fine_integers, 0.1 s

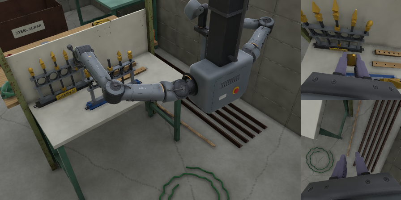R 460 -348 135, 22 14 -97, 54 -84 0, 27. L 612 596 320, 74 0 -67, -1 -100 0, 24. Base. Camera -856 937 1260, 65 -38 -66, -54 -84 -5
45981,-34789,13469,-29242,-8511,-3830,2664,61197,59629,32039,28666,-71,12772,2359,0,0,0

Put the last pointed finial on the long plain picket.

46012,-34797,13467,-29249,-8513,-3830,2664,60712,55731,35939,28684,73,12777,1,1,-6,2
